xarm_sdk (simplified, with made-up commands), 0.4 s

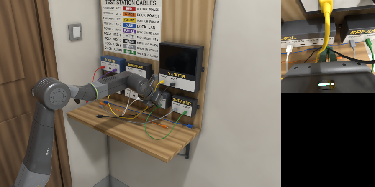R 737 -135 909, 71 0 -70, 1 -100 1, 10. Base. Camera -201 -777 1426, 72 58 -37, 63 -78 0
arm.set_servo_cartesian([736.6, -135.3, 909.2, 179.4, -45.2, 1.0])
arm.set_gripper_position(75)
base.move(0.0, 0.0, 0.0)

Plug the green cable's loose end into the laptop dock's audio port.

arm.set_servo_cartesian([747.2, -134.3, 909.3, 179.5, -45.3, 1.0])
arm.set_gripper_position(0)
base.move(0.1, 0.0, 0.0)
